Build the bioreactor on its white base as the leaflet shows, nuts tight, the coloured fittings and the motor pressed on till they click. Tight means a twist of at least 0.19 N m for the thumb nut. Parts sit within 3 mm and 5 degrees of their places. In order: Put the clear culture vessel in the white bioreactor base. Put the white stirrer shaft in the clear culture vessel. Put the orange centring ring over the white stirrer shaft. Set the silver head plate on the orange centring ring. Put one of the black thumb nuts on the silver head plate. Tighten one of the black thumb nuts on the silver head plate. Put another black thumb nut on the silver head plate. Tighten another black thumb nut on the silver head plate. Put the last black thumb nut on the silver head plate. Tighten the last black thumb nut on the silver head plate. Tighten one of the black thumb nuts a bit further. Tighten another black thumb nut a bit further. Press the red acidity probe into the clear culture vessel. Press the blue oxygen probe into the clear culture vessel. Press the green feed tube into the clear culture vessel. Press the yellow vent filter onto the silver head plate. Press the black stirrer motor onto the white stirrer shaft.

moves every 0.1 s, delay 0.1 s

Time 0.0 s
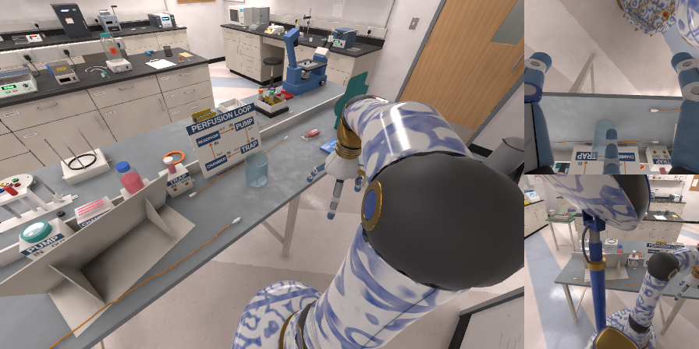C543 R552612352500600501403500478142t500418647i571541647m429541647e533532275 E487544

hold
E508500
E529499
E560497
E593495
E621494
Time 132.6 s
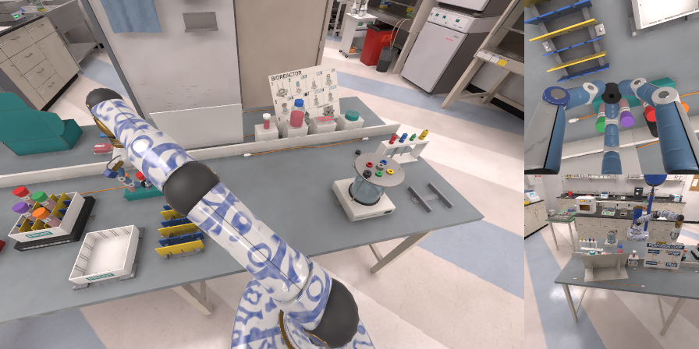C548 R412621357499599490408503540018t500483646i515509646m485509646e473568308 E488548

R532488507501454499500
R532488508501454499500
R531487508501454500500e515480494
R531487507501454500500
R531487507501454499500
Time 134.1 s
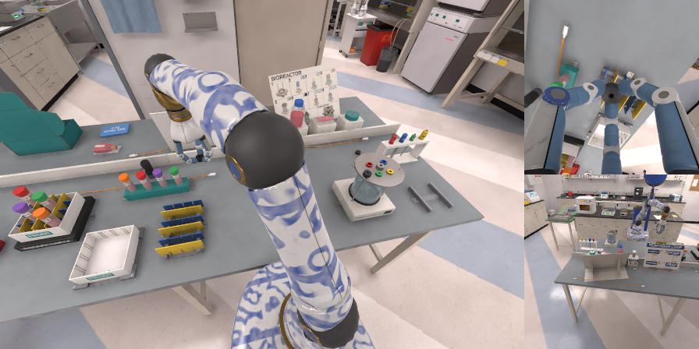C548 R453605367505600507512506401018t500483646i515509646m485509646e501542300 E488548

hold
B500497500
B500492500
B499486500
Ri488491493m513489492 B499481500
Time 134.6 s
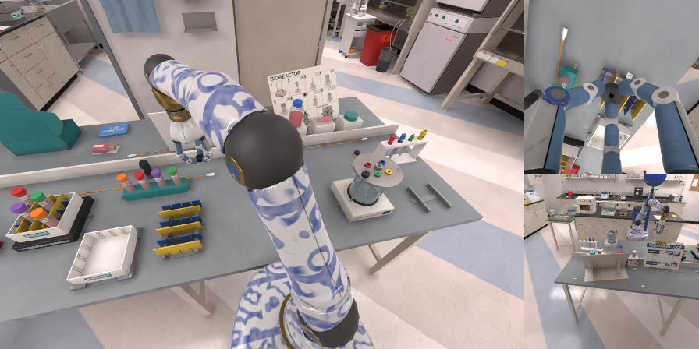C548 R453606367505600507511506401018t500483646i515509646m485509646e501542300 E488548

B498475500
R501500501 B498470499
B498465499
B498460500
B498455500
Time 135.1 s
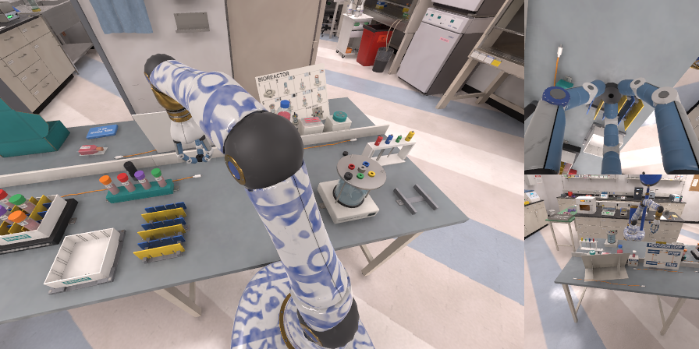C548 R453606367505600507511506401019t500483646i515509646m485508646e499542300 E488548

B497451499
B497448499
B497445500
B497443500
B497440499
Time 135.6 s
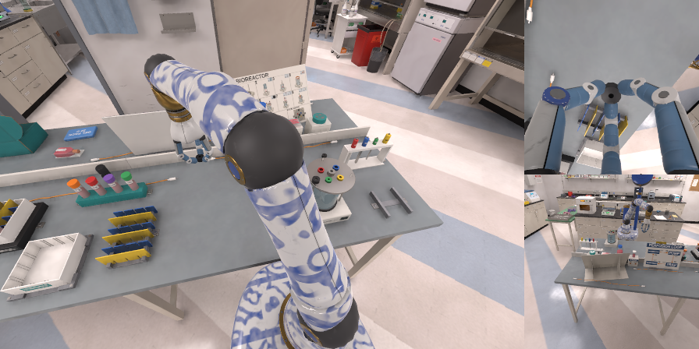C548 R453606367505600507511506401019t500483646i515509646m485508646e498542299 E488548

B497439499
B496437499
B496437499
B496437500
B497438500
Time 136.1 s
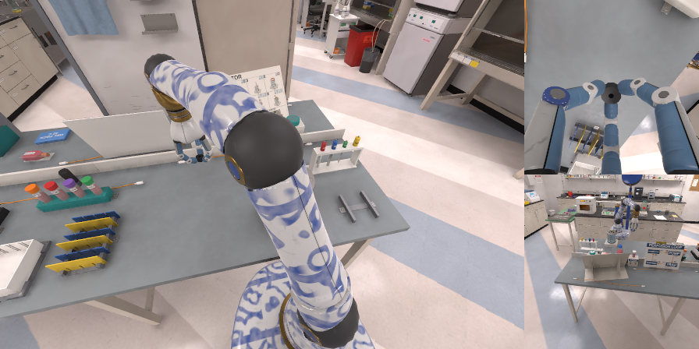C548 R453606367505600507511506401019t500483646i515509646m485508646e498542299 E488548

B497439499
B497441499
B497443499
B497446500
B497449500
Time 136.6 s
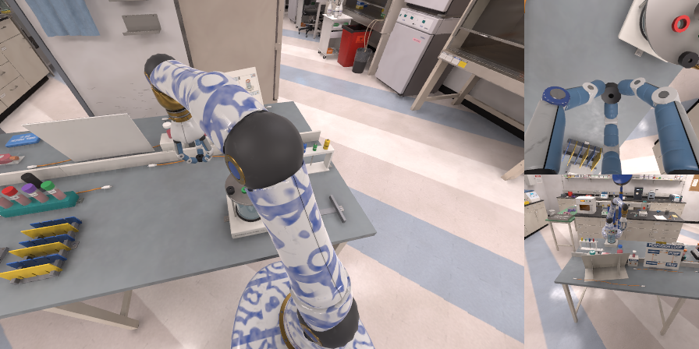C548 R453606367505600507511506401019t500483646i515509646m485508646e499542300 E488548

B497452499
B497457499
B498462500
B498466500
B498471500
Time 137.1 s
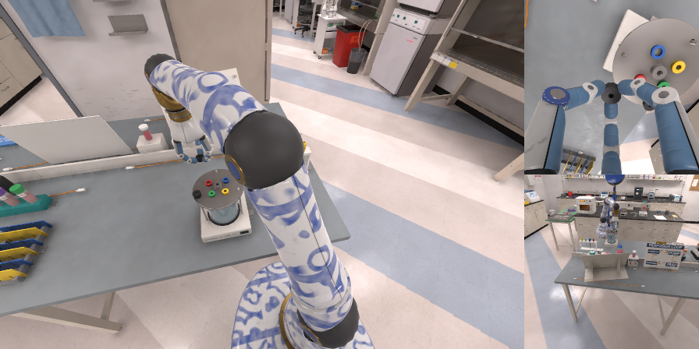C548 R453606367505600507511506401019t500483646i515509646m485508646e499542300 E488548

B499476500
B499481500
B499488499
B500494499
Rt499513494i489491494m514490492
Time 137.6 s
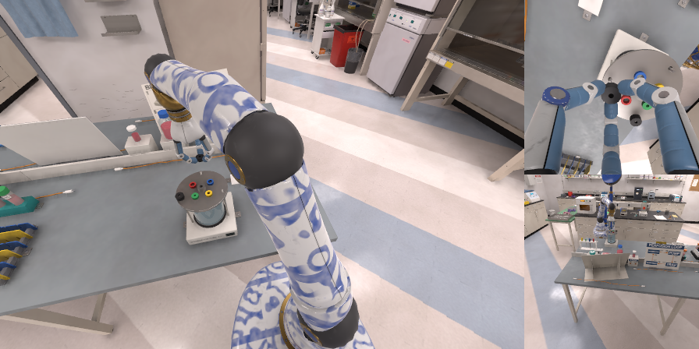C548 R453606367505600507511506401019t500483646i515509646m485508646e501542300 E488548

hold
hold
R499504499500496500500
R498508499500492500500
R496512499500489500500
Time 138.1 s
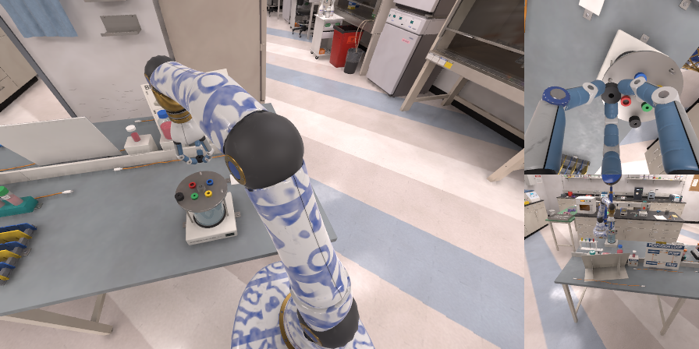C548 R452607367505600507517506402019t500483646i516508646m485508646e501542300 E488548

R495515498500486500500
R496515498500486500500
R497512499500488501500
R498511499500493501500
R499511500
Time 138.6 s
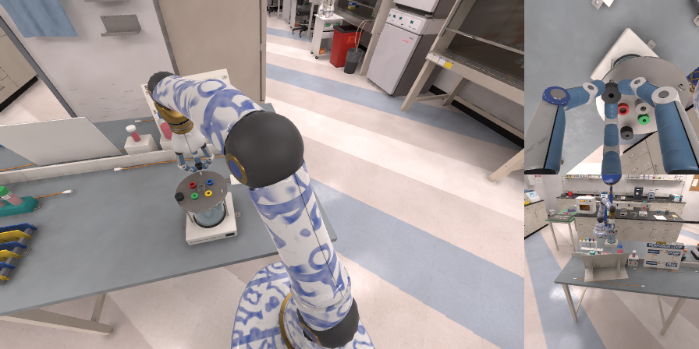C548 R450615366503600508538506408019t500483646i516508646m485508646e501542301 E488548

R500507500
R500502500500500500500
hold
R500499500
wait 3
R500501500
R500503499
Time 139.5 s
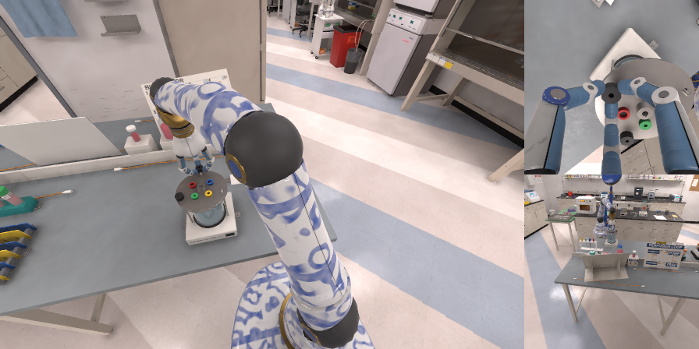C548 R450617366503600508538506408019t500483646i516508646m485508646e501542301 E488548

R500504499
R500504500
R500504500
R500504500
R500504500
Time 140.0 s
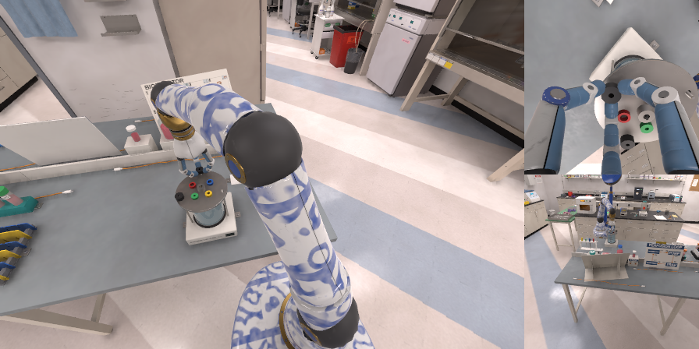C548 R450619366503600508538506408019t500483646i516508646m485508646e501543301 E488548

R500503500
R500500500
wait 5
Ri488493494m512490492
R500500500500499500500t500506498i494497498m506495497
Rt500499500i500499500m500500501
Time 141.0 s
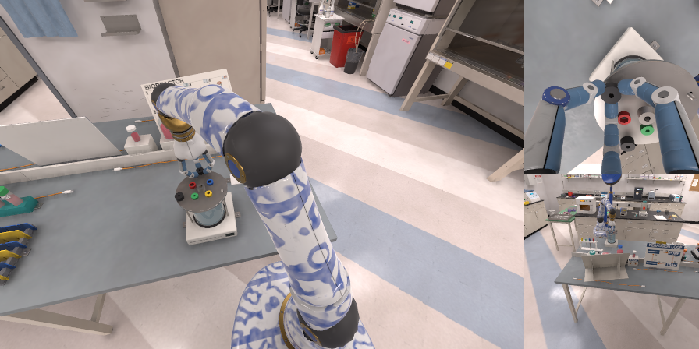C548 R450619366503600508538506408019t500483646i516509646m485508646e501543301 E488548

R500500500498500500500i501500500m499500500
R500500501495501501500t500499500i502500500m499501500
R500500501494501502500t500498499i502501499m498501499
R500500501495500502500
hold
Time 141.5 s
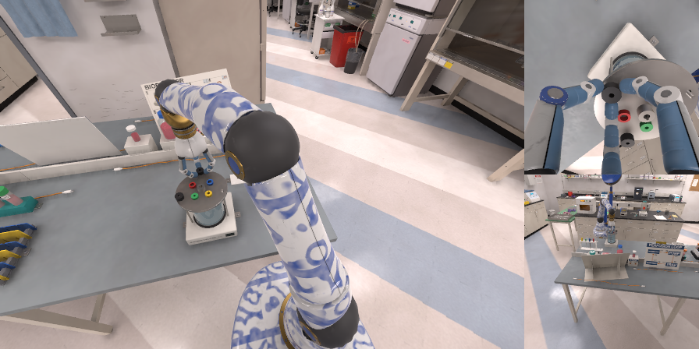C548 R450619366501600500538500407025t500479646i518510645m482510646e501544304 E488548

Rt500499500i501501500m499501500
Rt500499501i501501501
Rm499501501
Rt500501501i499500501m501500501
R500500500500503500500t500505500i496498500m503498500
R500500500500510500500t500505500i496498500m504498500
R500500500500529500500t500506500i496498500m504498500
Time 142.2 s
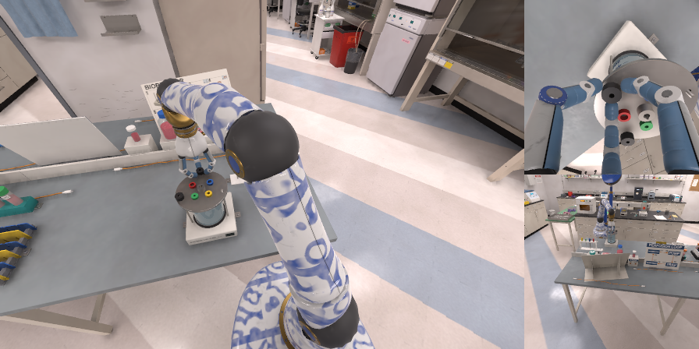C548 R450619366500600500534500406023t500481647i517510646m483510646e501544304 E488548

R500500499500548500500t500502499i498499499m502499499
R501500500500557500500t500507496i491496495m508494495
R501500500500558500500t500512494i485493492m513491492
R501500500500559500500t500514493i484492491m515490491
R500499500500559499500t500513494i485492492e490501493
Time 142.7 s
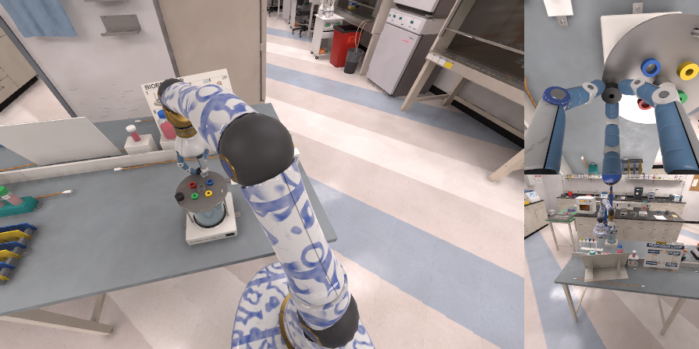C548 R450620366500600500446500416019t500483646i515509646m485509646e498544302 E488548

R500499499500558499500i486491492
R500499499500559500500
R501499500500559500500m514490492
R501499500500558499500
R500499499500559499500e490503493
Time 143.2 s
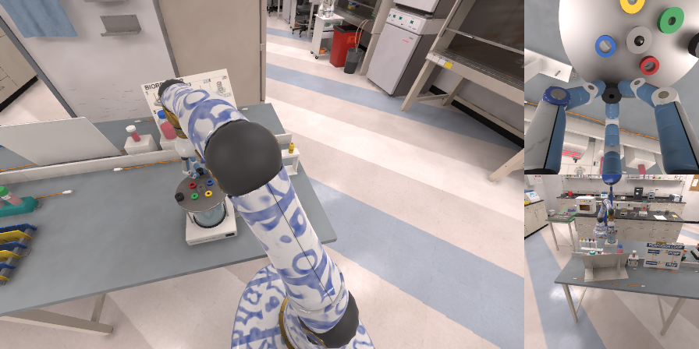C548 R450620366500600500401500511018t500483646i515509646m485510646e494545299 E488548

R500499499500559500500
R500499500500558500500
R501499500500559500500m513489492
R500499500501559500500
R500499499501558500500e489504492
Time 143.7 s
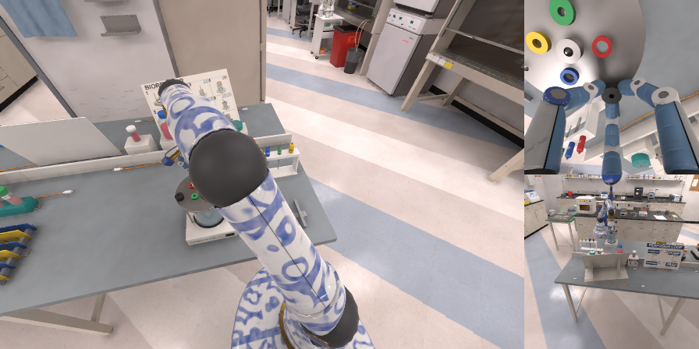C548 R450620366500600500466500594018t500483646i515509646m485509646e489547296 E488548

R500499499500558500500
R500499500500559499500
R501499500500559499500
R500499500500559500500e487507493
R500499500501558500500
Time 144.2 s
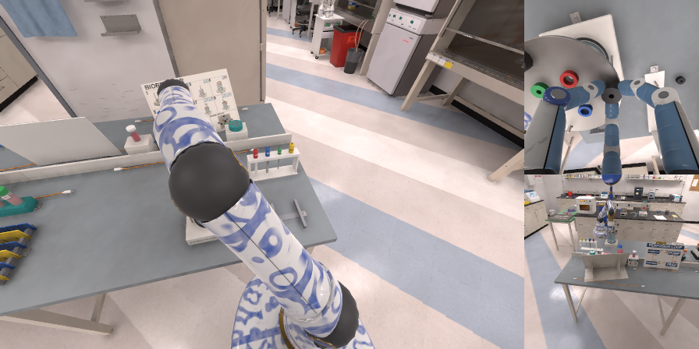C548 R450620366500600500569500573018t500483646i515509646m485509646e483550292 E488548

R500499500501559500500
R500499500500559500500
R500499500500559500500
R500499500500559499500i487491493m513489492e485511494
R500499500500558499500
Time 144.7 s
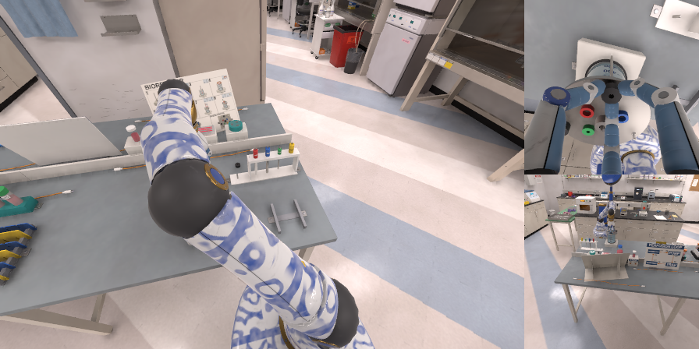C548 R450620366500600500596500471018t500483646i515509646m485509646e476554289 E488548

R500499500500558500500
R500499500500554500500
R500499500500534499500
R500499500500512499500
R501499500500502500500
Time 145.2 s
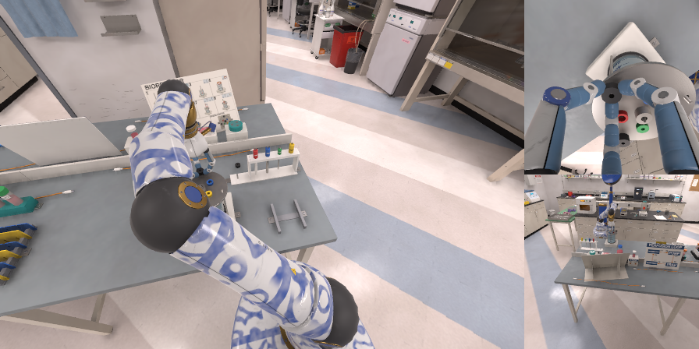C548 R450620366501600500541500409019t500483646i515509646m485509646e471559288 E488548

hold
Rt500510495i490493494m510491494
R500499500500497500500t500503498i497497498m504497498
R500499500500491500500t500499500i501500500m499500500
R500499501500471500500t500499500i501501500m499501500e505497502
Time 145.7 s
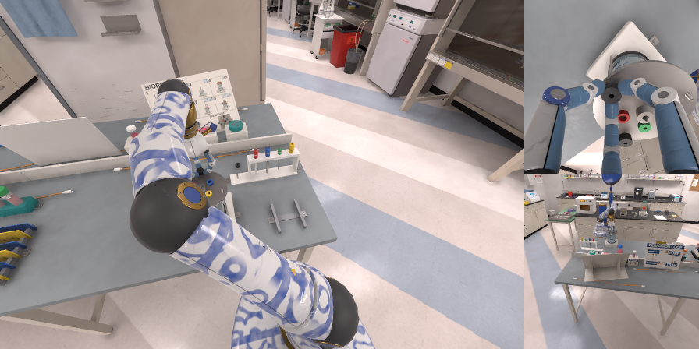C548 R450620366500600500544500410020t500482646i515509646m485509646e472558288 E488548

R500499501500451500500t500499500i502501500m499501500
R500499500500442500500t500498500i502500500m498501500
R501499499500441500500t500498500i502500500m498501500
R501500500500441501500e512490504
R500500500499442501500t500498500m500501500
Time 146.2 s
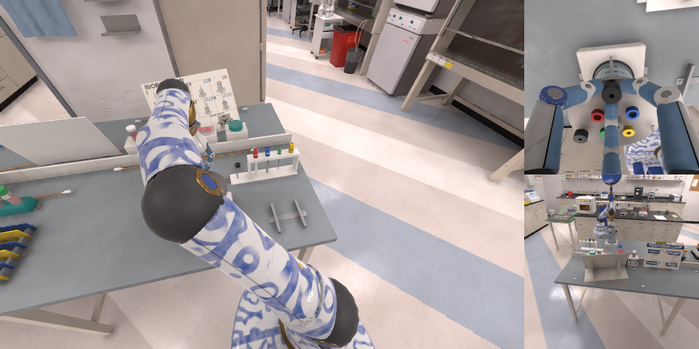C548 R450620366500600500600500493026t500479647i518510646m481510646e478553290 E488548

R500500500500441500500m500501500
R500500500500441500500i501501500
R500499499500441500500m499500500
R500499500500441500500
R501500500499441501500e509495505
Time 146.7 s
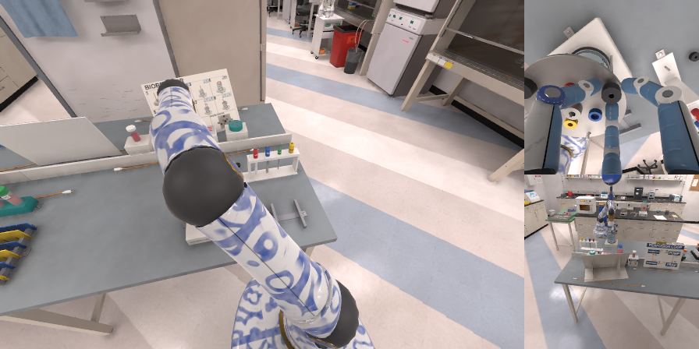C548 R450620366500600501550499586029t500478647i519511646m481511646e485548293 E488548

R500500500499442501500
R500500500500441500500
R501500500500441500500
R500500500500442500500
R500499500500441500500
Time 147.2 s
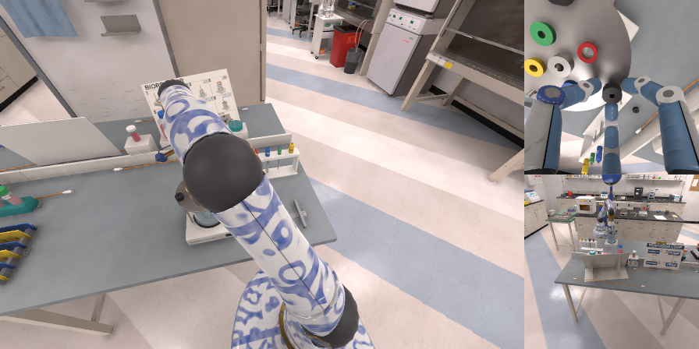C548 R450620366500600500455500589029t500478647i519511646m481511646e490546297 E488548

R501499500499441500500
R500500500499441500500e506500505
R500500500500441500500
R500500499500441501500
R501499500499441501500
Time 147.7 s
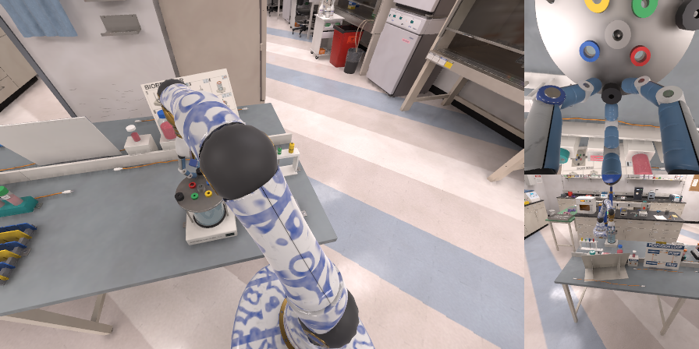C548 R450620366500600500401500487029t500478647i519511646m481511646e495545300 E488548

R500500501499441500500
R499500500500441500500
R500500499500441500500e505499503
R501500500500441501500
R500500500500441501500
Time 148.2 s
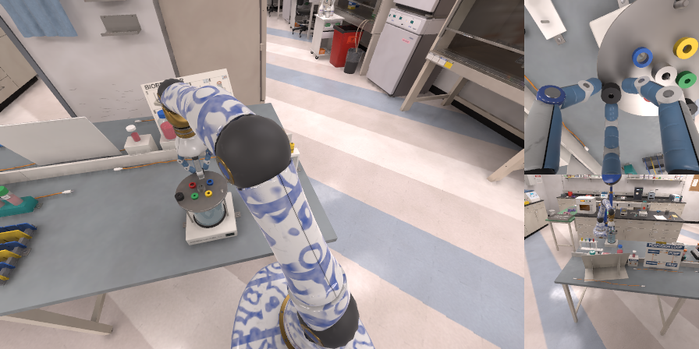C548 R450620366500600500457500410029t500478647i519511646m481511646e499545303 E488548

R500499500500441500500
R500499500500446500500
R500500500500466501500
R501500500500488501500
hold
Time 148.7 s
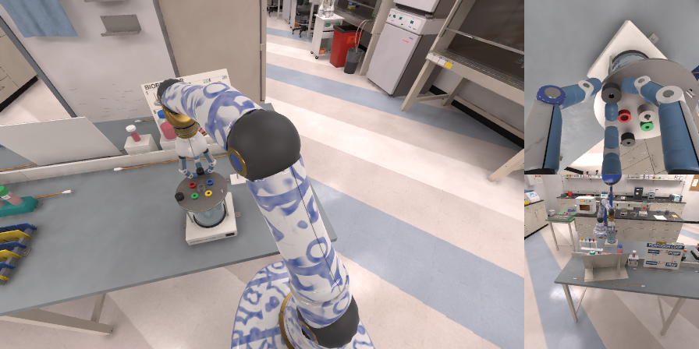C548 R450620366500600500541500409029t500478647i519511646m481511646e502544305 E488548

hold
R500500500500503500500t500503500i498499500m502499500
R500500500500510500500t500505500i496498500m504498500
R500500500500529500500t500505500e493500496
R500500500500548499500t500501500i496497500m504498500
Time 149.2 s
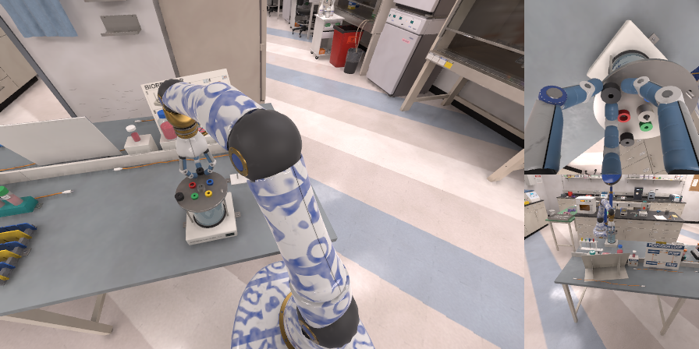C548 R450620366500600500521500402023t500481647i517510646m483510647e501544304 E488548

R500500500500557499500i496497500m504497500
R501500500500559500500t500504498i497499498m503498498
R500500500500559500500t500510496i490496495m509494495
R500500500500559499500t500514494i485493491m515491491
R500499500500559499500t500513494i484492491m516490491e490502493
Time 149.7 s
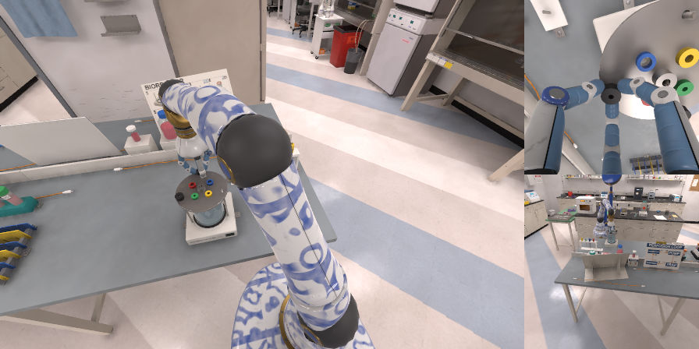C548 R450620366500600500430499428019t500482646i516507646m485510646e497545302 E488548

R500499500500559500500
R500499500500559500500i484493492m515489491
R500499500500559499500i484494492
R500499500500559499500
R500499500500559500500
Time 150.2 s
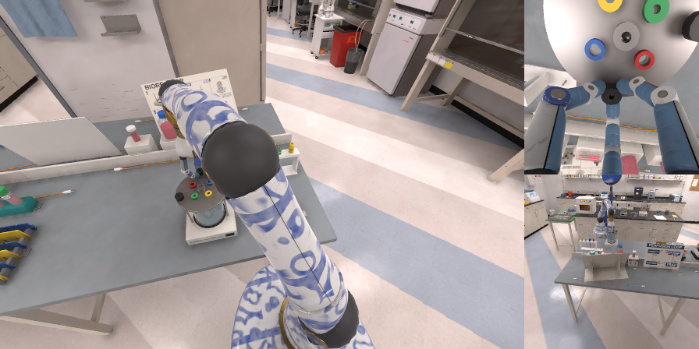C548 R450620366500600500405500531018t500483646i516507646m486510646e493546298 E488548

R500499500500558500500e490503493
R500499500500559499500
R500499500500559499500i483495492
R501499500501559500500
R501499500501559500500
